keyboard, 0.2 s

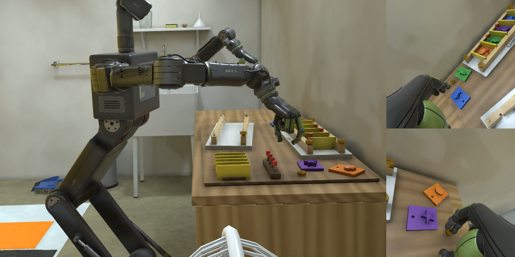R 290 333 1371, -1 100 -1, 81 0 -59, 35, tips 15 22 125, 24 72 125, 6 72 126, -10 40 66, -22 39 59. L 250 208 2048, 0 100 0, -96 0 28, 96, tips 15 12 123, 21 -106 124, 4 -106 125, -13 -107 122, -28 -104 102. Base. Camera 445, -1 21 98, 100 3 0

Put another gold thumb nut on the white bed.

R> d16 f8 s40 i1 q3
